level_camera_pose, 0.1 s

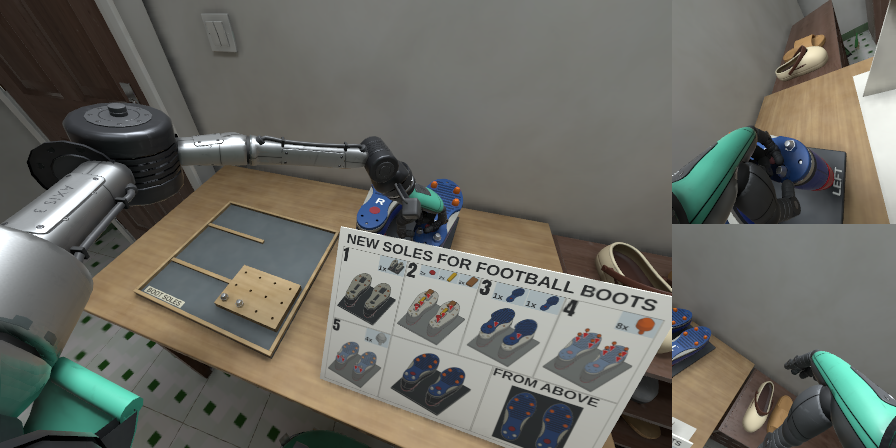R 463 4 208, 0 100 0, 34 0 94, 96, tips 15 -12 123, 21 106 124, 4 106 125, -13 107 122, -28 104 102. L 163 423 386, -1 100 0, -97 -1 -23, 12, tips 18 -27 107, 18 -65 108, 7 -44 66, -9 -40 59, -22 -40 53. Base. Head 20 39. Camera 555, -3 70 71, 100 4 0
R616501302500600500534500594096t500500500i500500500m500500500r500500500l500500500 L541606346499600500403499477012t500500500i500500500m500500500r500500500l500500500 B500500500 E500500

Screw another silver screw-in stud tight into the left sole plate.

L541606346500600500415500447016t499502500i499496500m500500506r500501505l500499503
